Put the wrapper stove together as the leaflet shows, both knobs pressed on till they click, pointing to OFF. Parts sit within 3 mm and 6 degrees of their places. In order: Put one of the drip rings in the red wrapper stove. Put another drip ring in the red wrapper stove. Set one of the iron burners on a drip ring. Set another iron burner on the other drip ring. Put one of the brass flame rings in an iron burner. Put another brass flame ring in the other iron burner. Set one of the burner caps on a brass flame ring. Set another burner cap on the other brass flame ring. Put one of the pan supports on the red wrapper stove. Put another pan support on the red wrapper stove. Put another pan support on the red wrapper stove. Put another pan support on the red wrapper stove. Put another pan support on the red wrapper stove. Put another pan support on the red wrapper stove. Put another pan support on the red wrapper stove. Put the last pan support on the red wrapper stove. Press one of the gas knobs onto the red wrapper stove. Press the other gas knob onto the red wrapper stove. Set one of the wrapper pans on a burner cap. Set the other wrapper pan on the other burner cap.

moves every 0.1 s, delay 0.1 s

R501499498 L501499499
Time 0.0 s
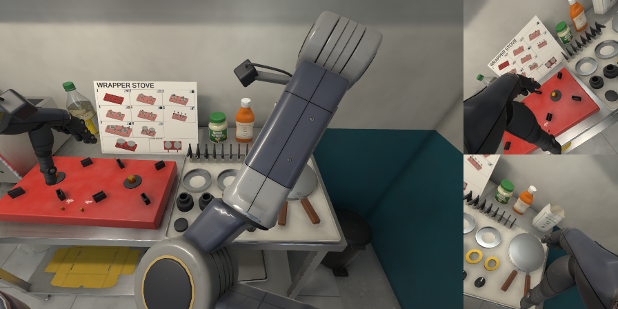C542 R528571343500600500512500599096t515488623i521606624m504606625r487607622l472604602e488566272 L419572329500600500488500401096t515512623i521394624m504394625r487393622l472396602e375570257 E507542

hold
R501500499i501500500r500489501l500498501
R501500499i502500500m501500500r500458494l502476507 L501499498
Rm502500500r502437467l506446496
Rm502500500r503449447l507439468
Ri501500500r502476456l504462454
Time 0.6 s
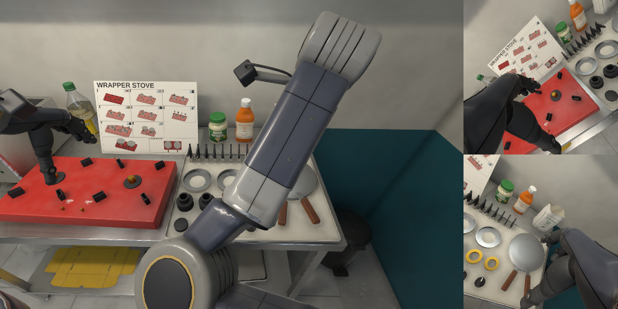C542 R528571343500600500512500599096t515488623i522605624m504606625r487578620l473590608e488566272 L419572329500600500488500401096t515512623i521394624m504394625r487393622l472396602e375570257 E507542

Rr501496479l502488463
Rl500500483
Rr500501495l501500494
R501497499 L501497499
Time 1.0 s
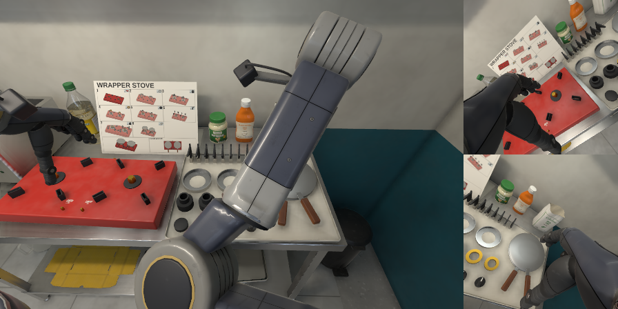C542 R528571343500600500512500599096t515488623i524605624m506606625r490539570l479539562e488566272 L419572329500600500488500401096t515512623i521394624m504394625r487393622l472396602e375570257 E507542

R501490499e500491500 L501490499e500491500
R502481498r500500499e500482500 L501481498e500482500
R502476498e500478501 L502476498e500478501
R501477498e501479501 L502476498e500479502
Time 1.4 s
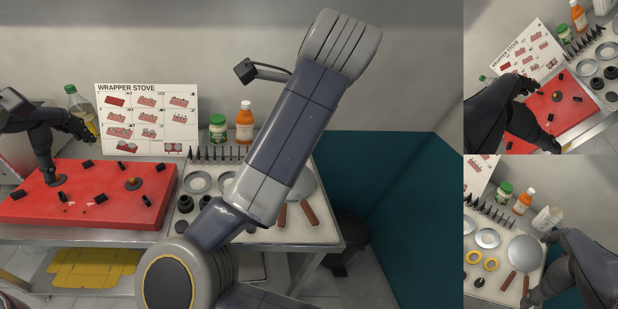C542 R528570343500600500512500599096t515488623i524605624m506606625r490540566l479539559e488566272 L419572329500600500488500401096t515512623i521394624m504394625r487393622l472396602e375569257 E507542

R501478499e500479500 L501478499e500479501
R501483499e500483500 L501482499e500483500
R501490499e499489498 L501490498e501489499
hold
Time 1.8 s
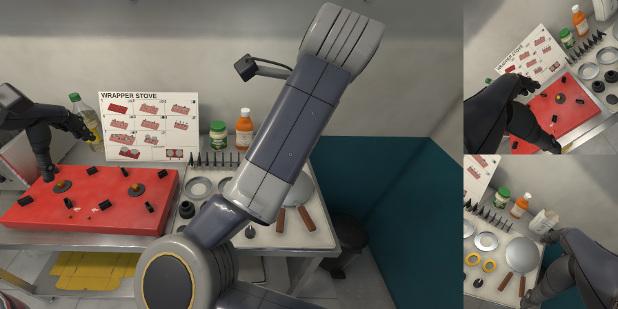C542 R528569343500600500512500599096t515488623i524605624m506606625r490540566l479539559e488564272 L419571329500600500488500401096t515512623i521394624m504394625r487393622l472396602e375567258 E507542

hold
L501499499
hold
hold
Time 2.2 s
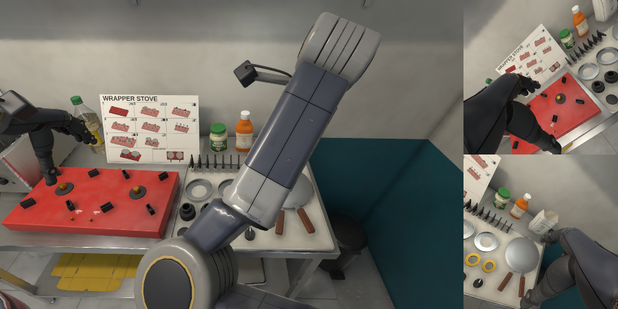C542 R528571343500600500512500599096t515488623i524605624m506606625r490540566l479539559e488566272 L419573329500600500488500401096t515512623i521394624m504394625r487393622l472396602e375570257 E507542

R501499498 B500502500
B500506500
B501512500
B502519500
